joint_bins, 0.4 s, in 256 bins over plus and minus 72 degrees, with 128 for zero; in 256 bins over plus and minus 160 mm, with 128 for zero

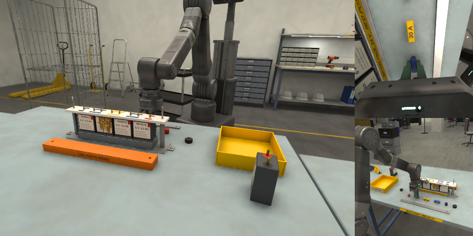R joints -13 33 92 0 55 -101, 520 37 22, 0 0 -100, -92 -40 0, 14. Torso joints 375. Base. Camera 1039 566 321, -75 -58 -33, -62 78 3

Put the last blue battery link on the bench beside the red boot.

128 129 128 128 127 128 124 128 128 128 128
